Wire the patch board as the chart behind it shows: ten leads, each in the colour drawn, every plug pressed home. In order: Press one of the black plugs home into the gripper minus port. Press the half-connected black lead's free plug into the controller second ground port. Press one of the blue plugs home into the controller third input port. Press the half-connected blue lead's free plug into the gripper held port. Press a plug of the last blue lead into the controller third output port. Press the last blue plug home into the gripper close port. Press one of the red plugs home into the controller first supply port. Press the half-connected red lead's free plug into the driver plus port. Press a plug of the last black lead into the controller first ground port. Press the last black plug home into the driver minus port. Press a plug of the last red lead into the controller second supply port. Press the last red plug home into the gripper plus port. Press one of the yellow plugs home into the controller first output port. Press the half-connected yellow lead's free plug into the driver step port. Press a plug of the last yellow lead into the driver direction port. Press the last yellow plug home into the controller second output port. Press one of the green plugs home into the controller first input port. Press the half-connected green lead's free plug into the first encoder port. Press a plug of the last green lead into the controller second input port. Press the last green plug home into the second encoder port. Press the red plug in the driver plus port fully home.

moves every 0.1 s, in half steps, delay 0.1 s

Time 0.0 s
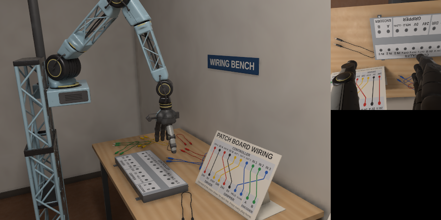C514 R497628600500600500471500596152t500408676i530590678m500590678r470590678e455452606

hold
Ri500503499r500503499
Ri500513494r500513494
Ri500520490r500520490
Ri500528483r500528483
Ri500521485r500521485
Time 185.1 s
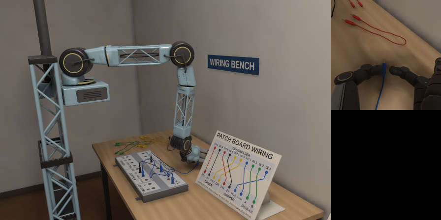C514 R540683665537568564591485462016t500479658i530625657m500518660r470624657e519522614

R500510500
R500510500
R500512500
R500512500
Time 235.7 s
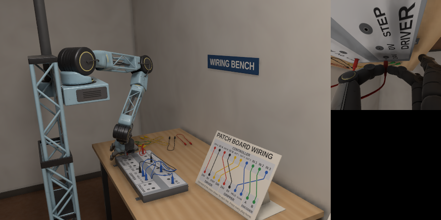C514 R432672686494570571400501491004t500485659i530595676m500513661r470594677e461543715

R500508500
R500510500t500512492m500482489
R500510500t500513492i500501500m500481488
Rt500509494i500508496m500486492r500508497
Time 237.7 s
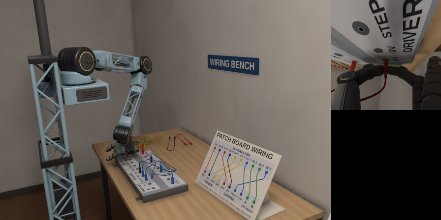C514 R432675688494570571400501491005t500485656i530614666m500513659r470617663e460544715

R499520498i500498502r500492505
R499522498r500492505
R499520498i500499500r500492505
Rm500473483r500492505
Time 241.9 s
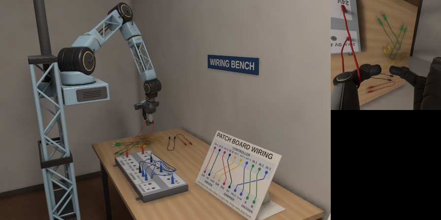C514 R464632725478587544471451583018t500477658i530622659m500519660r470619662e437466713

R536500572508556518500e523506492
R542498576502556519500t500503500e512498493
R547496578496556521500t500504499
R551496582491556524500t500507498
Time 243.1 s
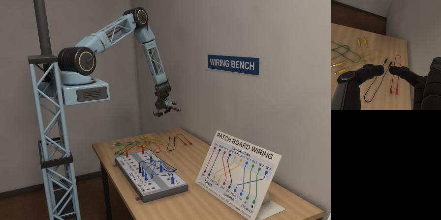C514 R493635775499576565594478528013t500482658i530622659m500518660r470616665e461478705

R533582556518548516500t500498500e532598519
R520610531513530505500r500505496e528616520
R513628514509518500500r500504496e512628528
R506630508506510498500e499630529
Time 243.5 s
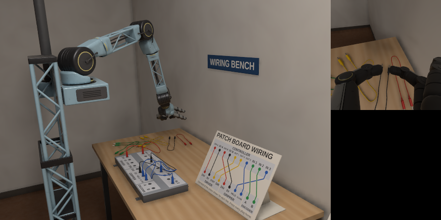C514 R500654785511570571599487497015t500480658i530622659m500518660r470621660e467501710

R502618504505506496500r500504496e496618521
R502598499503504497500e492602517
R501574497
R497550497
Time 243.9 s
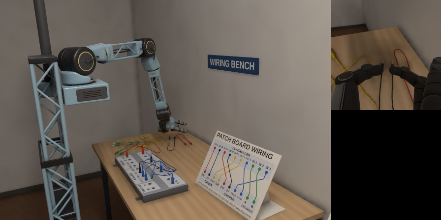C514 R501674787514568572599486493015t500480658i530622659m500518660r470621660e467518712

R497526499
R499510498
hold
R499500498500502500500
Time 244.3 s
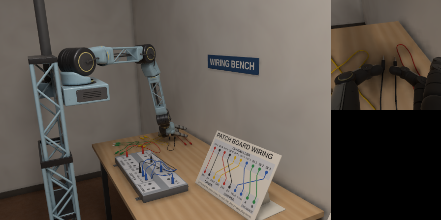C514 R501681787515568572599486493015t500480658i530622659m500518660r470621660e466525713

hold
hold
hold
R499500503
R499500507500498500500
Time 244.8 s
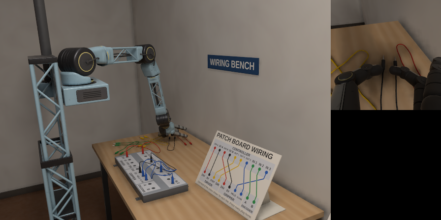C514 R501681787515568572599486492015t500480658i530622659m500518660r470621660e466525713

R498502512
R500502509
R498502510
R498502510
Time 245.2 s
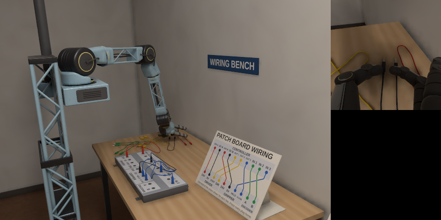C514 R501682788515568572599486493015t500480658i530622659m500518660r470621660e466526713

R499506507
R501510502
R502510499
R501510497
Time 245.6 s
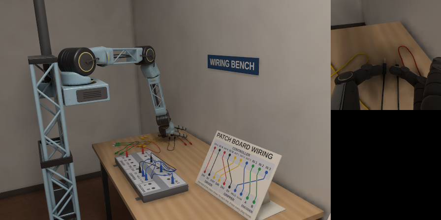C514 R500683790515568572599486493015t500480658i530622659m500518660r470621660e466527713

R500510500
R500510500
R500510500
R499510498
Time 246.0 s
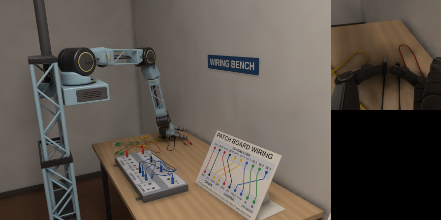C514 R500686790515568572599486493015t500480658i530622659m500518660r470621660e466530713

R499510498
R499512498r500505495
R500500500500500500500r500506495
Rr500506494
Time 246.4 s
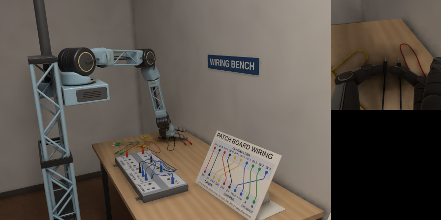C514 R500687790515567572599485493015t500480657i530622659m500518660r470622659e466532713

Rr500504496
Rr500499500
Rr500498502
hold
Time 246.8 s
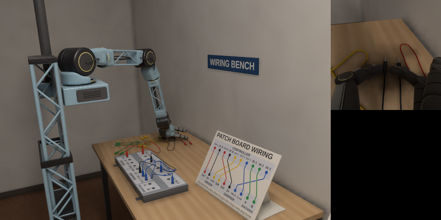C514 R500687790515568572599486493015t500480657i530622659m500518660r470626656e466531713

Rt500500501i500503498m500499500
R499502498t500501500m500498499r500499501
R499506498t500503499i500499500m500494498r500495504
Rt500506497i500493505m500490495r500493506
R501506497t500510495i500492506m500485492r500493506
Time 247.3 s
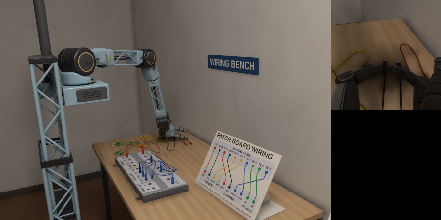C514 R500687790515567572599486493012t500481657i530623658m500516659r470625657e466531713

Rt500511495i500492506m500485492r500493506
Ri500492506r500492506
R500500500t500511495i500492505
R498490501t500511494i500492505m500485492r500492506
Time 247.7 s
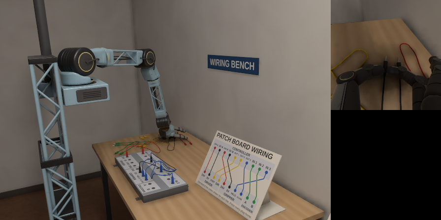C514 R500687790515568572599485493005t500483657i530614665m500512658r470622659e466531713

R498476501t500512494i500492505m500484492r500492506
R498460501i500493504m500483491r500492506
R502454499t500510495i500493504m500486493r500492505
R501456502t500506497i500492504m500492496r500492505
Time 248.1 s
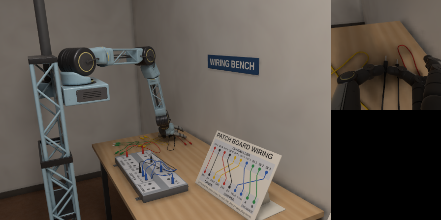C514 R500681790515568572599485493004t500484658i530603672m500512659r470613666e466524713

R501472502t500505497m500493496r500492505e496472502
R500488500i500494503r500492505
Rr500492505
Rr500491504
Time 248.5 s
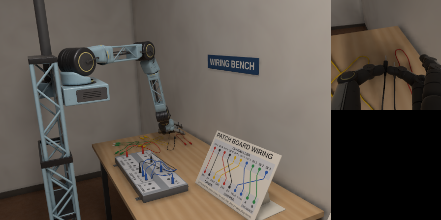C514 R500676790515568572599486493004t500484658i530596675m500512660r470604671e466521713

R500498500m500492496r500493503
R500484500t500507496m500489494
R500464500t500508495
R501432497t500509495m500488493
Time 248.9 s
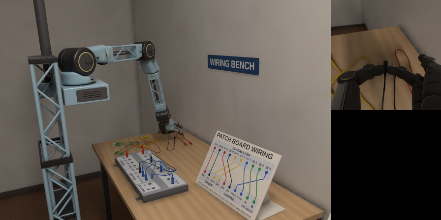C514 R500675790515568572599486493004t500484658i530594676m500512660r470595676e466520713

R498402496498500501500e496404491
R497382493496500502500t500510495m500486492e489380485
R494376487492500501500t500512493m500483490e486372478
R490384472486500502500t500514492m500480488e485370470
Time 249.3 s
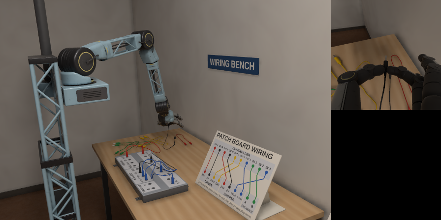C514 R500654788515569571599486493004t500485658i530594676m500512660r470595676e464494710

R482400449476500504500t500515490m500477485e483370461
R472424425464500507500t500517488m500474482e486380454
R462450403453500507500
R459470389447500508500t500518488m500473482
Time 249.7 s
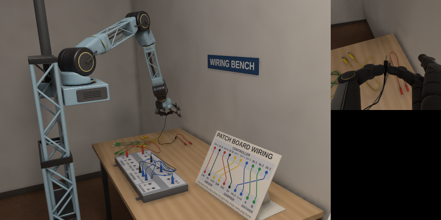C514 R495635776513581557599488495004t500485659i530594676m500512660r470595676e460470702

R458480383442500508500
R457486381440498507500
R455490380440498507500
R451494377438498507500
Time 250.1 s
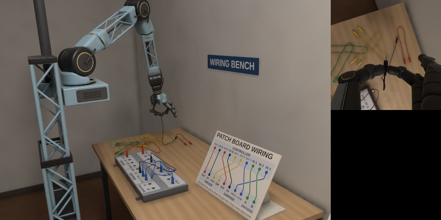C514 R487632754510596526600490498004t500485659i530594676m500512660r470595676e464461693

R453498377437498506500
R455504376435498506500
R453510377434496504500e499536529
R453514377434496504500
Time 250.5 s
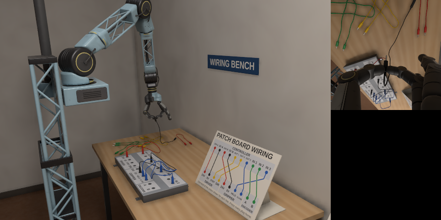C514 R477632727506598484600494502004t500485659i530594676m500512660r470595676e465460690

R452520375435496502500
R452528379437496501500
R458552392445496500500
R468578411457496501500e497620563
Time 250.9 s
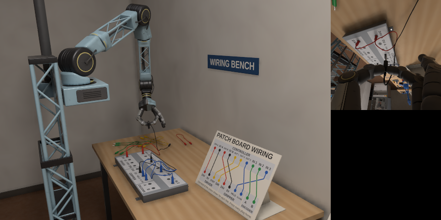C514 R467635701505582444600498506004t500485659i530594676m500512660r470595676e463471700

R480598439472496501500e503626551
R488604466485498500500e502620540
R493592483493498499500t500517488m500476483r500499501e499598529
R497572493t500518487m500473481
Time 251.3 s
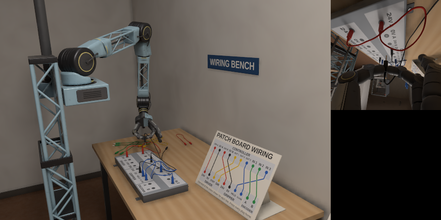C514 R462654687505568427600501508004t500485659i530594676m500512660r470595676e463495711

R499548498500500500500
R500528500
R500512500t500519487
Rt500516490i500499501m500477486r500498500
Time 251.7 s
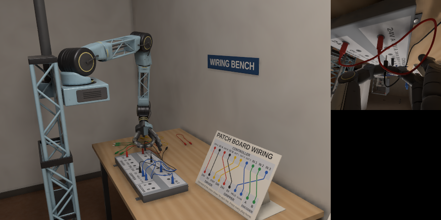C514 R462665687505567426600501508004t500485659i530594676m500512660r470594677e463507714

Rt500513492i500495502m500482489r500495502
Rt500510494i500496502m500486492r500497501
Ri500499500r500500501
Ri500502499r500502499
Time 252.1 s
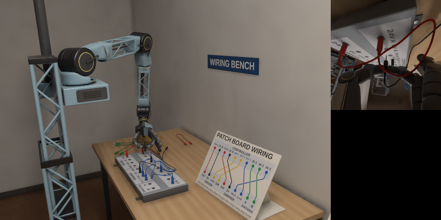C514 R462666687506567426600501509004t500485659i530591678m500512660r470591678e463507714

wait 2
Ri500502499r500502499
R500504500503500501500
R501508502506500504500
R501510502506500504500
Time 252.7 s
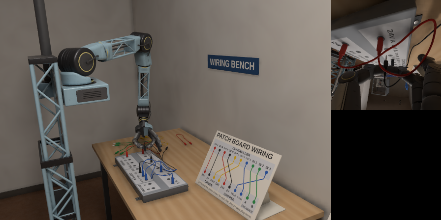C514 R461666687506568427600501509004t500485659i530594676m500512660r470593677e463507714

R501510502505500502500
R499510503
R500510500
R500512500
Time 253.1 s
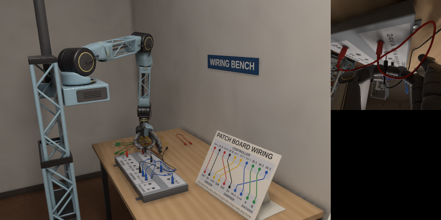C514 R462668687504570429600503509004t500485659i530594676m500512660r470594676e464508713

R500512500
R500512500
R499510498
hold
